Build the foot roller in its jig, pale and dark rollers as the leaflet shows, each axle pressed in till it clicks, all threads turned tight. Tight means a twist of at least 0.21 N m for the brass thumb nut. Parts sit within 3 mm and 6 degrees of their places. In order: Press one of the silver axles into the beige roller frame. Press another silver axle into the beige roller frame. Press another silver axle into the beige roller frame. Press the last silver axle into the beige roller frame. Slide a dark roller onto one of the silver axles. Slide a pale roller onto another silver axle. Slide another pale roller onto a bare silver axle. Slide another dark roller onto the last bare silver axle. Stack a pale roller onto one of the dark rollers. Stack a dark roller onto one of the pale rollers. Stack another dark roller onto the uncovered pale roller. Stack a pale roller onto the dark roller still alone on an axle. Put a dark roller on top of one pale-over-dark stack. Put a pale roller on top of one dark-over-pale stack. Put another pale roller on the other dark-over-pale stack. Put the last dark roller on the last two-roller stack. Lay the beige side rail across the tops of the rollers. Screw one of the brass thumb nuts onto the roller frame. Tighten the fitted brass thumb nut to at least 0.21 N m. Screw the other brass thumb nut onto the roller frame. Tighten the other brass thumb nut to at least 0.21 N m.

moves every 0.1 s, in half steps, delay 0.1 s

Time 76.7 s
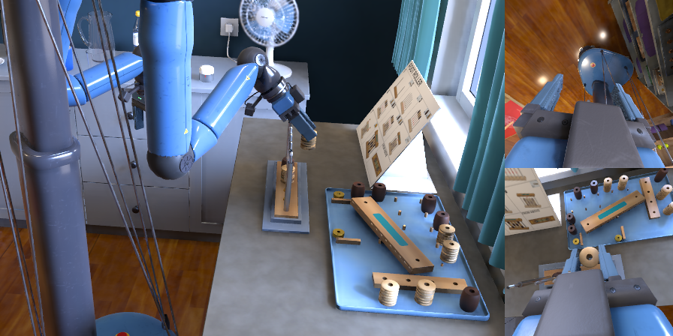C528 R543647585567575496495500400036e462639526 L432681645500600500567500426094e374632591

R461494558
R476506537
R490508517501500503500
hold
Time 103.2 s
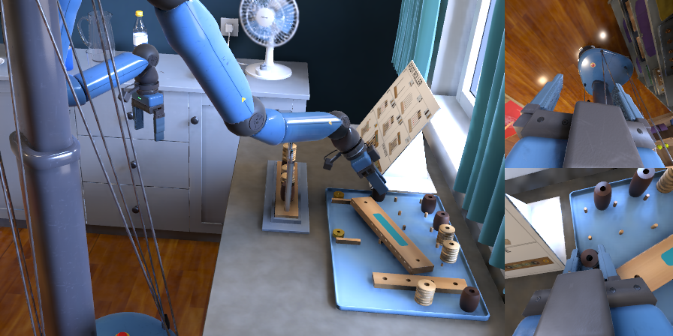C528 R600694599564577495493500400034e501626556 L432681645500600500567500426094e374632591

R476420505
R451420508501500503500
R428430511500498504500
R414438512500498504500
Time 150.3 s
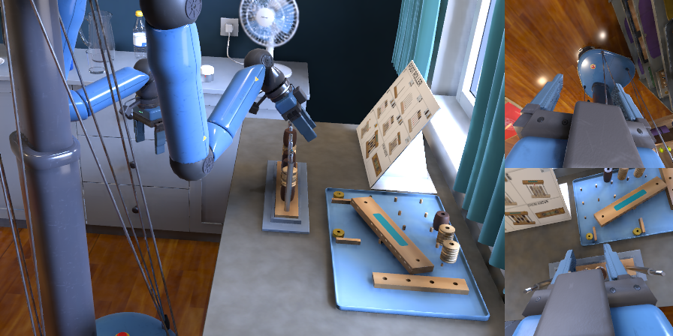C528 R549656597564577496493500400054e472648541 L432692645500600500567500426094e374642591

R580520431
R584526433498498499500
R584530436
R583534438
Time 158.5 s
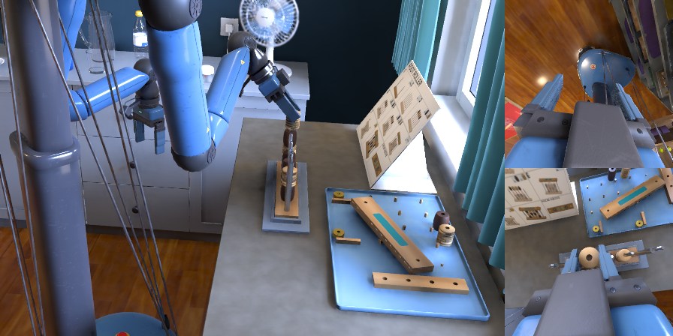C528 R536647609565576495492500400036e473646550 L432692645500600500567500426094e374642591

R499534497
R500536500
R500546500
R500556500
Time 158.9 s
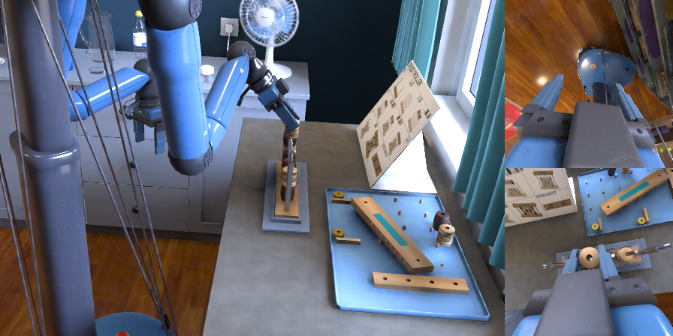C528 R536654608565576495492500400036e471647546 L432692645500600500567500426094e374642591

R500552500
R500538500
R500520500
hold
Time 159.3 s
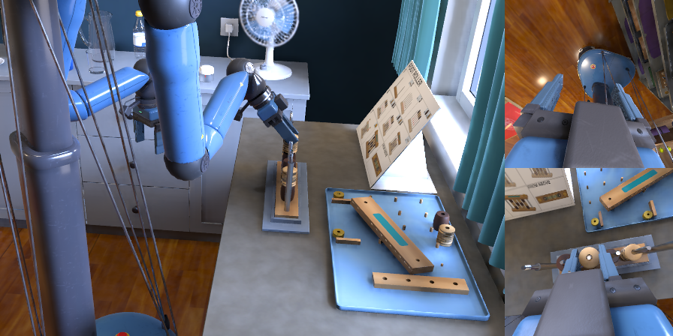C528 R536665608565576495492500400036e470648542 L432692645500600500567500426094e374642591

hold
R500500500500498500510
R500500500500498500503
hold
hold
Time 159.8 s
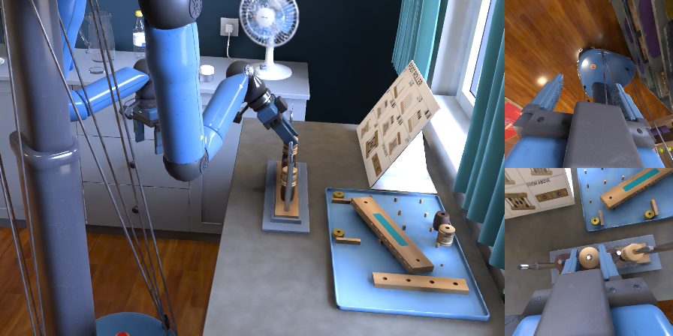C528 R536666608565576496493500400043e469648541 L432692645500600500567500426094e374642591

hold
hold
hold
hold
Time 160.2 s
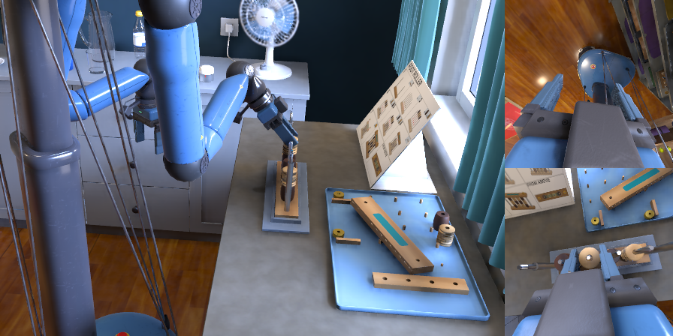C528 R536666608565576496493500400039e469648541 L432692645500600500567500426094e374642591

hold
R486486501
R469470501
R462460498
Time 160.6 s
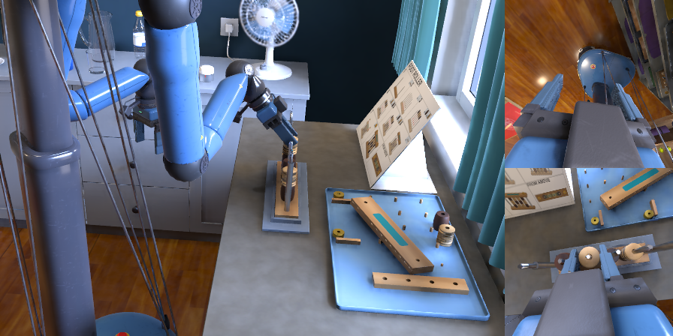C528 R535665608565576496493500400039e469648541 L432692645500600500567500426094e374642591

R467458492500500500514
R496466479
R531478463
R563490449
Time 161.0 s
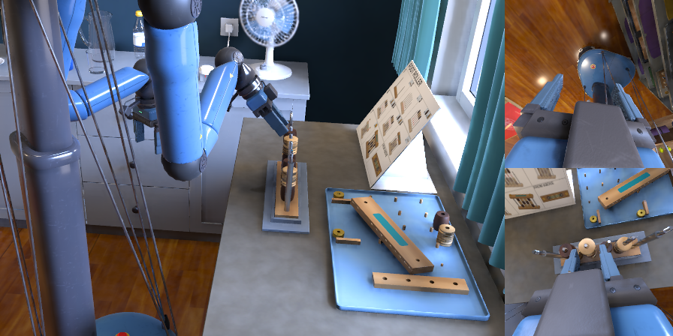C528 R530656606565576496494500400040e468648541 L432692645500600500567499426094e374642591

R583496442
R591504440
R592510443
R593518445
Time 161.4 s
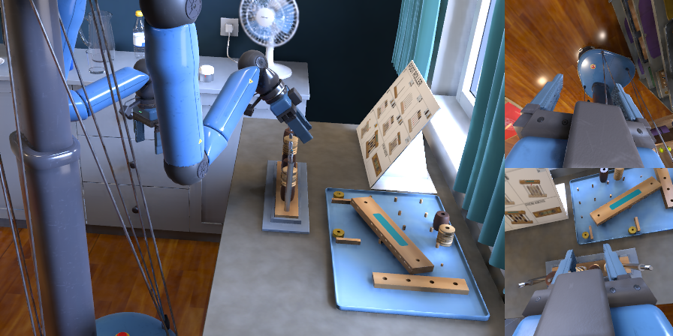C528 R546655594564576496493500400053e470648537 L432692645500600500567500426094e374642591

R593522448
R592528450
R593534453
R592538454
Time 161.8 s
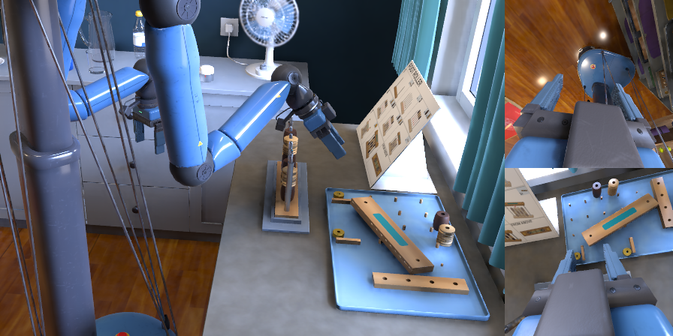C528 R566660582564576496493500400053e473648537 L432692645500600500567499426094e374642591

R591538456
R593540457
R594538455
R592538454
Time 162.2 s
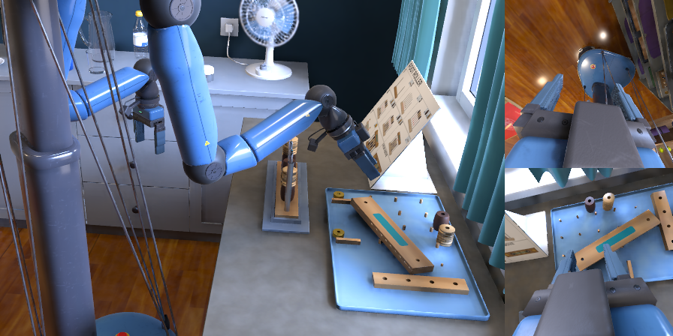C528 R587669572564576496493500400053e481647538 L432692645500600500567500426094e374642591

R592536454
R593534453
R591534452
R588532452
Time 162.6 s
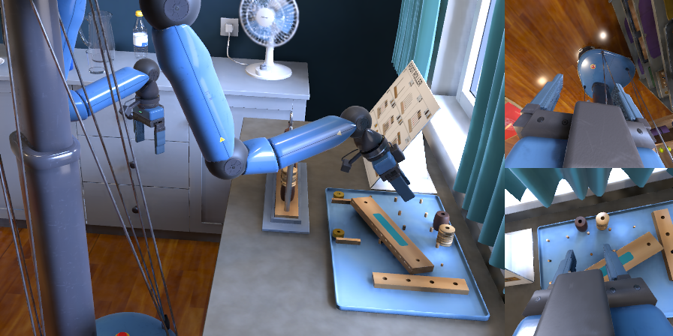C528 R607677561564576496493500400053e494643538 L432692645500600500567500426094e374642591

R582528456
R564520466
R543512479
R522506490
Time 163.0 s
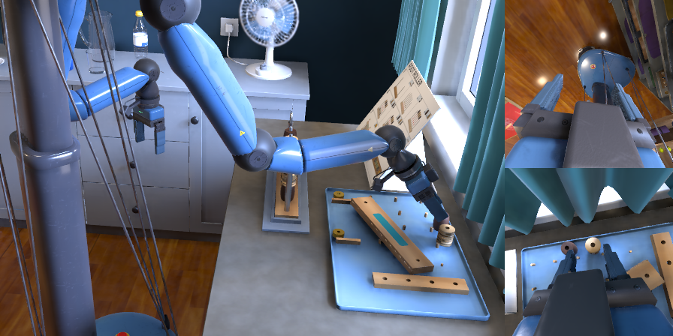C528 R624683551565576496493500400053e508637537 L432692645500600500567500426094e374642591

R506500497
hold
hold
R504514500
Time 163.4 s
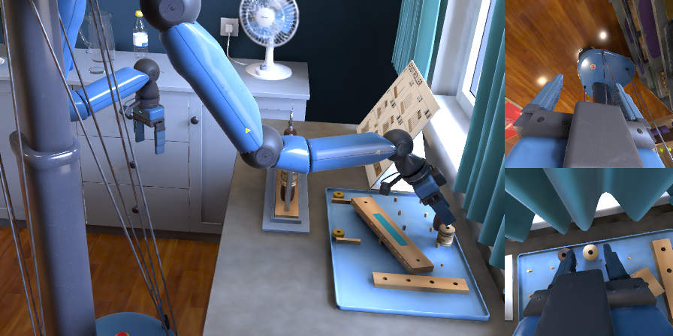C528 R627684549565576496493500400053e510636537 L432692645500600500567500426094e374642591

R509528501
R512536500499500502500
R514540499499500502460
R513536498500502500460
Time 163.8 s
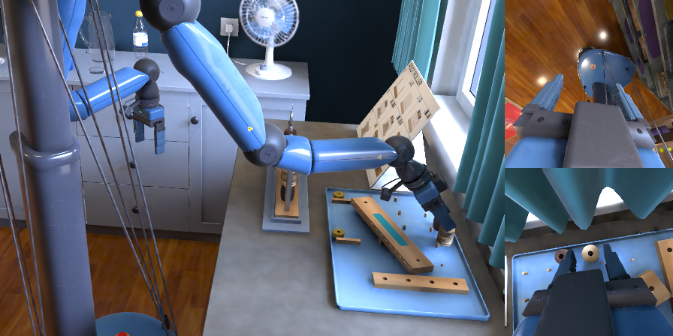C528 R629689549564576495493500400053e513634538 L432692645500600500567500426094e374642591

R510528499500502500460
R503516499
R500502500500500500460
R498500499500500500463
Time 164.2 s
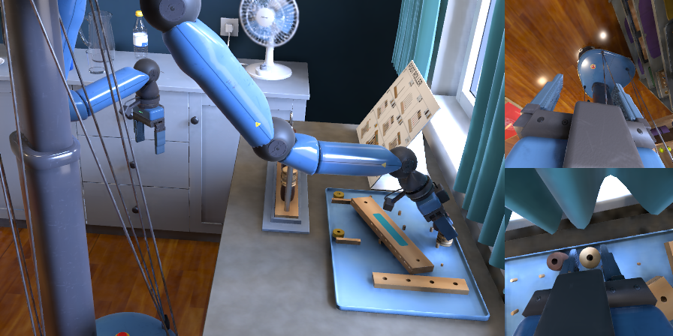C528 R631695549564577495492499400037e517631538 L432692645500600500567500426094e374642591

hold
R500500500
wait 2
R500478500
R499456502
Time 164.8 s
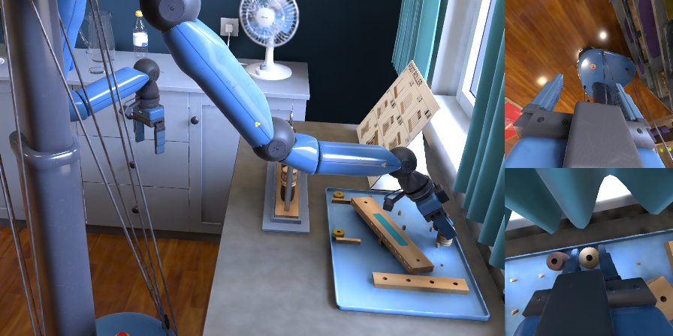C528 R631695549564577495492499400036e517632538 L432692645500600500567500426094e374642591

R490436506
R475424511
R452432523
R430450535
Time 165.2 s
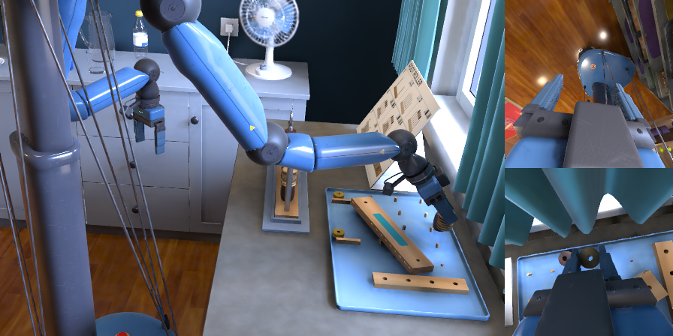C528 R628682550564577495492500400036e512635538 L432692645500600500567500426094e374642591

R416462541
R409466544
R408466546
R408466546
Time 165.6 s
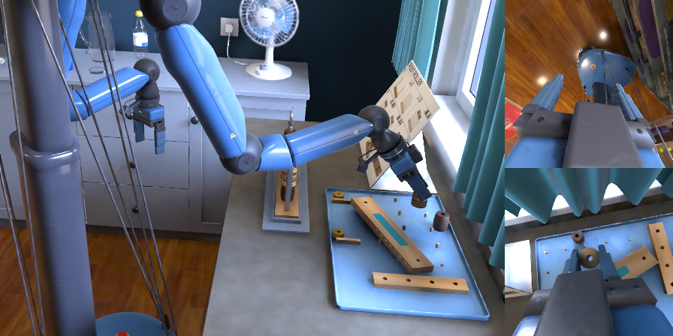C528 R611673559564577495493499400036e498642539 L432692645500600500567500426094e374642591

R408466546
R408466546
R408468546
R408468546
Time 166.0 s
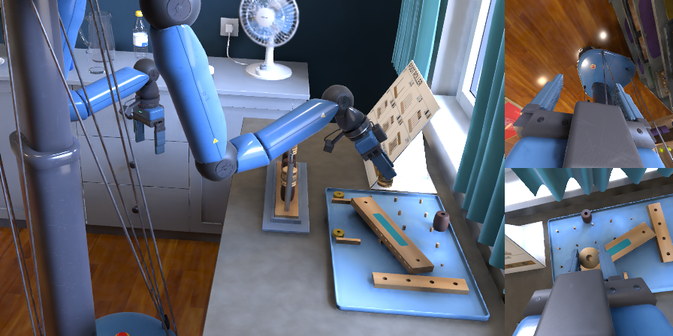C528 R591665569564577495492499400036e485646539 L432692645500600500567500426094e374642591

R408466546
R408466546
R406468545
R408466546
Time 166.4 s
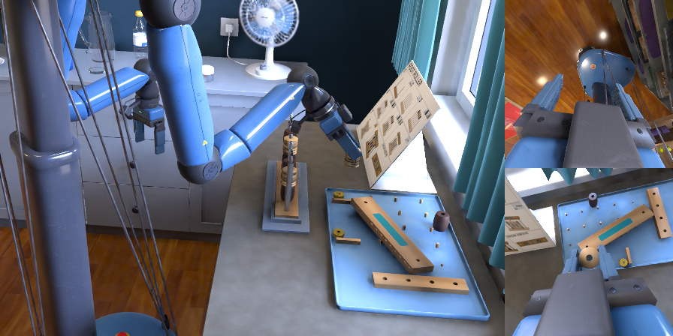C528 R570657579564576495492499400036e476648538 L432692645500600500567500426094e374642591

R408466546
R411468545
R424472539
R438478531
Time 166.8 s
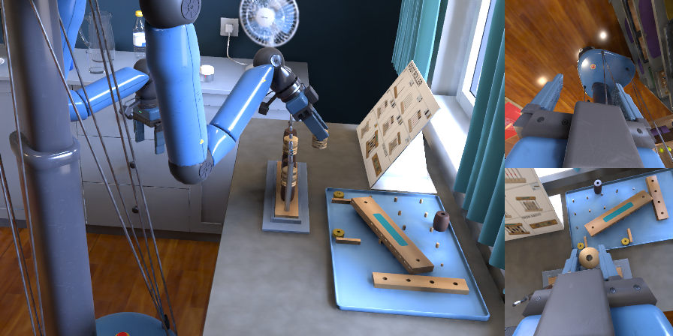C528 R550650589564576495493499400036e472648539 L432692645500600500567500426094e374642591

R453484525502498501500
R463490520
R469498517
R474506513
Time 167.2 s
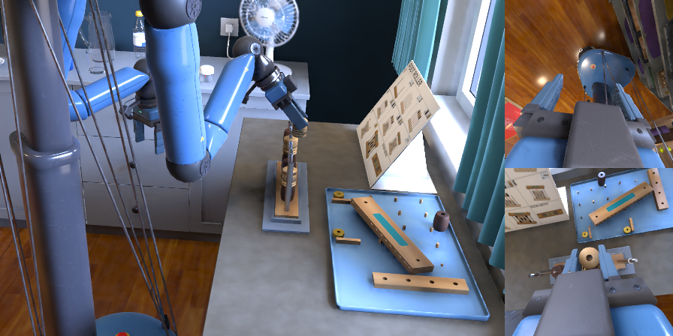C528 R539646595564577496493500400036e470648541 L432692645500600500567500426094e374642591

R484508507
hold
hold
hold
